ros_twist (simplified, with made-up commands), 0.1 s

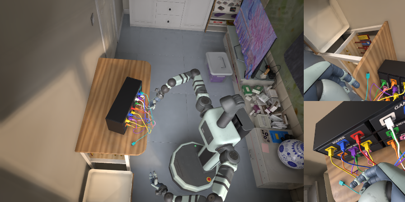R 444 -336 255, 47 86 -19, 53 -45 -72, 20, tips 13 17 105, 13 62 105, 6 37 62, -9 34 56. L 557 135 187, -1 -98 18, -49 16 85, 15, tips 12 -20 105, 13 -59 106, 6 -37 62, -8 -34 55. Base. Camera 733 459 1658, -19 -52 -83, -96 26 5

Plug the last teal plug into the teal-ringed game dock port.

right_twist: {linear: {x: 0.129, y: 0.208, z: -0.117}, angular: {x: -0.72, y: -0.21, z: -0.13}}
right_gripper: {position: 0.019}
right_thumb: {thumb_x: 0.000, thumb_y: 0.000, thumb_z: 0.000}
right_index: {index_x: 0.000, index_y: 0.000, index_z: 0.000}
right_middle: {middle_x: 0.000, middle_y: 0.000, middle_z: 0.000}
right_ring: {ring_x: 0.000, ring_y: 0.000, ring_z: 0.000}
left_twist: {linear: {x: 0.000, y: 0.000, z: 0.000}, angular: {x: 0.00, y: 0.00, z: 0.00}}
left_gripper: {position: 0.015}
left_thumb: {thumb_x: 0.000, thumb_y: 0.000, thumb_z: 0.000}
left_index: {index_x: 0.000, index_y: 0.000, index_z: 0.000}
left_middle: {middle_x: 0.000, middle_y: 0.000, middle_z: 0.000}
left_ring: {ring_x: 0.000, ring_y: 0.000, ring_z: 0.000}
cmd_vel: {linear: {x: 0.000, y: 0.000}, angular: {z: 0.00}}
